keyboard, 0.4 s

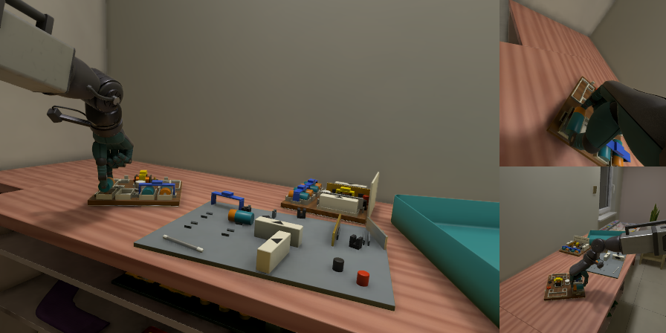R -326 185 734, 1 100 -1, -18 1 98, 24, tips 15 15 122, 15 76 123, 7 32 70, -8 29 64, -17 31 56. Base. Camera 244, 1 18 98, 100 -6 0

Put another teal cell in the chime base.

> d1 f6 w2 x15
